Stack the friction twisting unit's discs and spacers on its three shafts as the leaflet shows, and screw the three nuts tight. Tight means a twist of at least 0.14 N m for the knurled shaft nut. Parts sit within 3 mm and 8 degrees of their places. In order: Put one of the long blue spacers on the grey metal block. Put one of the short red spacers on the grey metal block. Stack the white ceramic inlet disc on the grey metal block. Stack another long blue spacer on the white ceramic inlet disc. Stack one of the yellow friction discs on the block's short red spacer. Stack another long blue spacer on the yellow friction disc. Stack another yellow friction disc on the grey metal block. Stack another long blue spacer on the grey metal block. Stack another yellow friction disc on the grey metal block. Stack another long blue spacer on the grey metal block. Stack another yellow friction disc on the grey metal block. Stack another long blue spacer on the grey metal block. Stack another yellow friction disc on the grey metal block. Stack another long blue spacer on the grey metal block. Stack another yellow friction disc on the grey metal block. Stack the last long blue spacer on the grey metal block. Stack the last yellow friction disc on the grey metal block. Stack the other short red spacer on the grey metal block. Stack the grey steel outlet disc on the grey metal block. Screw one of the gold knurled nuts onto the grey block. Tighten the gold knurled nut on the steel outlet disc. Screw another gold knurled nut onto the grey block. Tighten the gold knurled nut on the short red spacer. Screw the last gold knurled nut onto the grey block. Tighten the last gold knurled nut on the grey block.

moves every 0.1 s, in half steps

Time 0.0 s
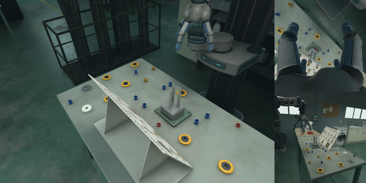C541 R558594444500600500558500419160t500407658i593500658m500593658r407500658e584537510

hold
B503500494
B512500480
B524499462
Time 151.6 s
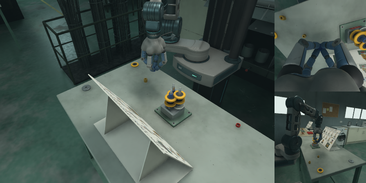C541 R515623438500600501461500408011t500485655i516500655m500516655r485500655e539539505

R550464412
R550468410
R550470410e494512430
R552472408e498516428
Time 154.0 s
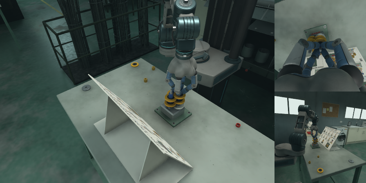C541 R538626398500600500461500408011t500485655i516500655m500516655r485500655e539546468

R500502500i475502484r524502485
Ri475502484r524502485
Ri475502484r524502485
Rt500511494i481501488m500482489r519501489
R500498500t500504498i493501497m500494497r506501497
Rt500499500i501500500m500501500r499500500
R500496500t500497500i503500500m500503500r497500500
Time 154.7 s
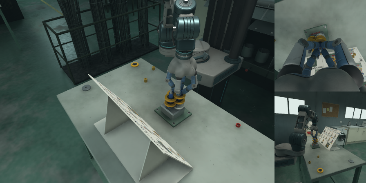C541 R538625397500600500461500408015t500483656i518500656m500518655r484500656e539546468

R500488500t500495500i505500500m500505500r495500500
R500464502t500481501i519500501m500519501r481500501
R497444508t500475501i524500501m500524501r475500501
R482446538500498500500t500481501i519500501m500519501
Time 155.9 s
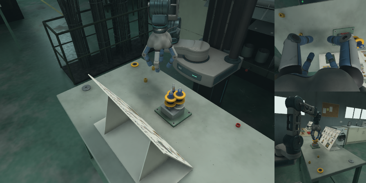C541 R520617436500600499474499403067t500457657i543500657m500543657r456500657e540539505

R455526598500490500500
R457528596500490500500
R457530596502488502500
R457532596502488502500
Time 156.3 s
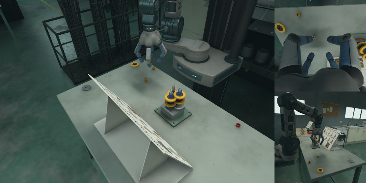C541 R511623456500600499482499402067t500457657i543500657m500543657r456500658e545538517

R456536594502490500500
R456538594500490500500
R456540592500490502500
R458542591502490502500
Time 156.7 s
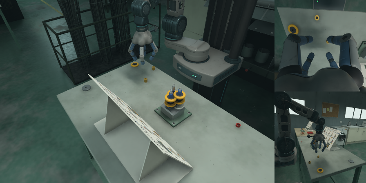C541 R500632479501600499491499400067t500457657i543500657m500543657r456500658e549538523

R458546591502490502500
R460550587502488502500
R459554585500490502500e479508508
R463560581500492502500
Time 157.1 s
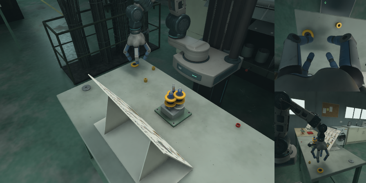C541 R492643497501600500499500400067t500457657i543500657m500543657r456500658e547539524

R468562574500494502500
R474558551
R484552532
R494530515
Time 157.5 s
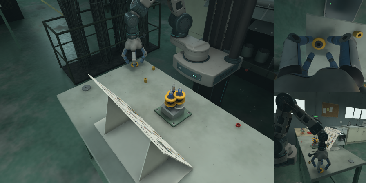C541 R487655507501600499501499400067t500457657i543500657m500543657r456500658e539542525

R498510504
hold
hold
R498510502t500504500i496500500m500495500r506500500
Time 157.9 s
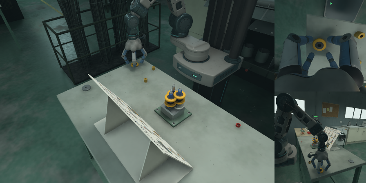C541 R487655507500600500501500400066t500457657i543500657m500543657r456500658e538542525

R496520504
R496522502t500504500i496500500m500495500r506500500
R500516500t500504500i496500500m500495500r506500500
Rt500504500i496500500m500495500r506500500
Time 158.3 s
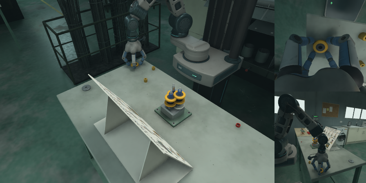C541 R487659508500600500501500400055t500463657i538500657m500536657r463500658e536543524

R502506500t500504500i496500500m500495500
Rt500504500i496500500m500495500r506500500
Rt500504500i496500500m500495500r506500500
Rt500499500i496500500m500500499r502500500
Rt500502499i497500499m500496498r505500498
Rt500503499i496500499m500494498r506500498
Rm500495499
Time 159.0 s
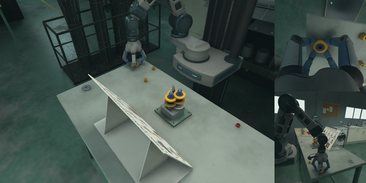C541 R487659508499600500501500400048t500466657i534500657m500533657r467500658e536543524

R500502500
R500500500
R500496500
R502492500
R500486500
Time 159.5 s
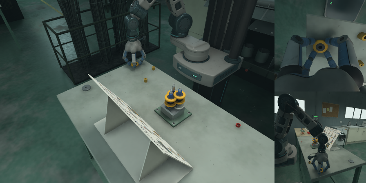C541 R487658508500600500501500400048t500466657i535500657m500533657r467500658e536543524

R500482498
R503470492
R510460481
R516454466
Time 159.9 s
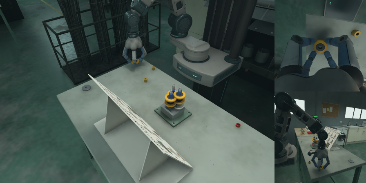C541 R488651505500600500501500400048t500466657i535500657m500533657r467500658e540541525

R519456456
R520462449502498498500
R522466449
R524468447500498500500
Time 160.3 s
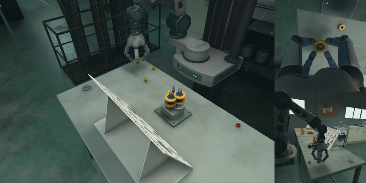C541 R492643495500600501501501400048t500466657i535500657m500533657r467500658e546539524

R524468445498496500500
R524470443
R524472443500498498500
R524474443500498498500
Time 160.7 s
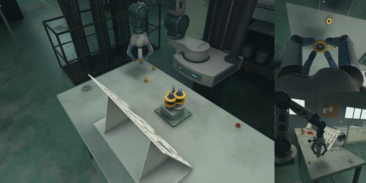C541 R498636483500600500503500400048t500466657i535500657m500533657r467500658e548538523

R526476443
R526476443500498500500
R526476443500496500500
R526476443
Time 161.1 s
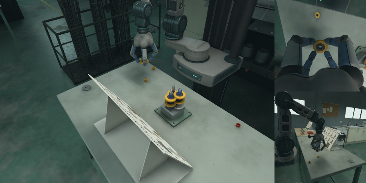C541 R503631471499600500505500400048t500466657i535500657m500533657r467500658e547538521

R526476443
R525478441500498498500
R525478441
R526480443500496500500
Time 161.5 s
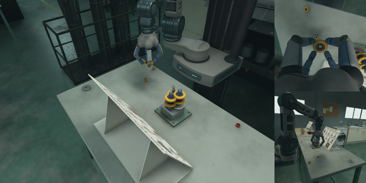C541 R508626459500600500506500400048t500466657i535500657m500533657r467500658e545538517

R526480443
R525480441
R525480441498498498500
R525480441
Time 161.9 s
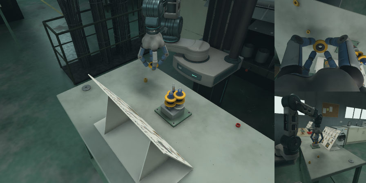C541 R513623448500600500508500400048t500466657i535500657m500533657r467500658e542538511

R525480441500498500500
R525482441500498500500
R527482439500498500500
R527484441500496500500
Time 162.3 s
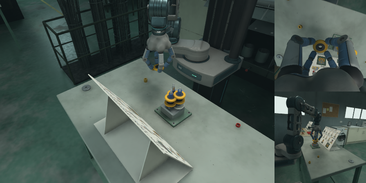C541 R519619435500600500509500400048t500466657i535500657m500533657r467500658e539539503

R525484441
R525486441e495512454
R525486441498498498500i495500498m501496499r504500499
R527488441
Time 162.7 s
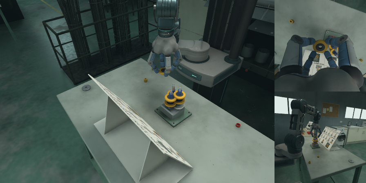C541 R525615421500600500511500401048t500466657i534500657m500533657r467500658e538540493

R527490439500498500500
R527494439
R527500441
R522512449
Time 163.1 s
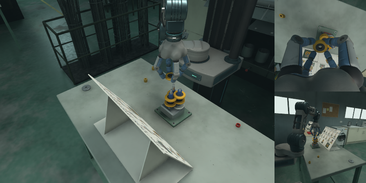C541 R531614409500600501512501401048t500466657i534500657m500533657r467500658e537542481

R518520460
R509516477
hold
hold
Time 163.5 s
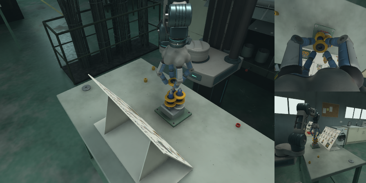C541 R532617405500600501512501401048t500466657i534500657m500533657r467500658e537543476

hold
R500508500
R500516502498500500500
R500522502
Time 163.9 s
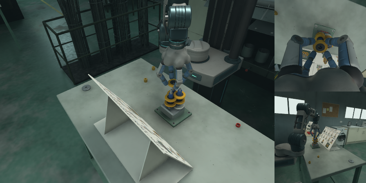C541 R532619405500600500512500401048t500466657i534500657m500533657r467500658e537543476

R500522502
R500520500
R500520500
R500522500
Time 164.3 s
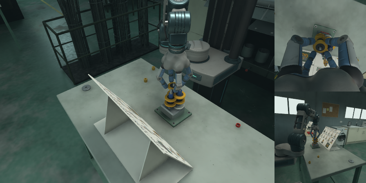C541 R532624405500600500512500401048t500466657i534500657m500533657r467500658e537544476

R500522500
R500514500
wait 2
Rt500502499i497500499m501497499
R500498500t500501500i499500500m500499500r501500500
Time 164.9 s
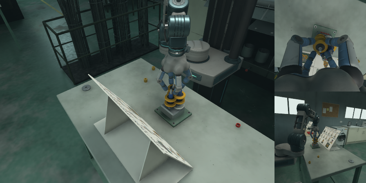C541 R532626405500600500512500401048t500466657i534500657m500533657r467500658e537544475

R500496500t500499500i501500500m500501500r499500500
R500488500t500497500i503500500m500503500r497500500
R500464500
R506440497t500499500i501500500m500503500r496500500
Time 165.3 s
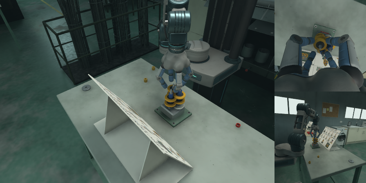C541 R532621405500600499512499401053t500463657i537500657m500536658r464500658e537544476

R537440486
R573458470
R596488461t500499500r500500499
R602512458i501500500
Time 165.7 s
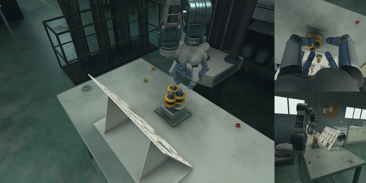C541 R548615399500600500512500401055t500463657i537500657m500537658r462500658e541543472

R602530458e532518446
R600538458e534522448
R596546461
R594550461
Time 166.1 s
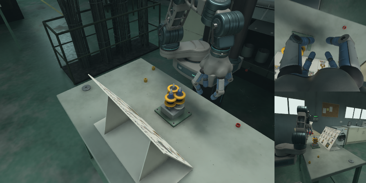C541 R566621391499600500512500401056t500462657i538500657m500537658r463500657e548547460

R590556462
R588560464
R585568466
R581572467
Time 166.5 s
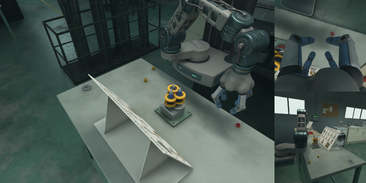C541 R587636383499600500512500401056t500462657i538500657m500537658r463500657e557553448

R573578470
R563580473
R544574481e530540466
R527560489e520534480
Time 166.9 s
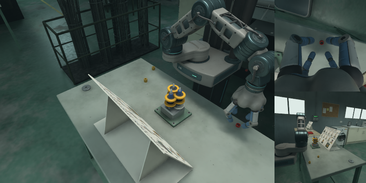C541 R599652378499600500512500401056t500462657i538500657m500537658r463500657e566561437

R509534495
R502512498
hold
hold
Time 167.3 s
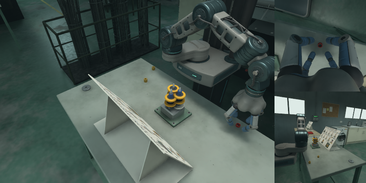C541 R600655377500600500512500401056t500462657i538500657m500537658r463500657e567563436

hold
R498510502t500511500i489500500m500488499r511500500
R498520502m500487499
R498522500502498498500t500512500i489500500m500488500r511500500
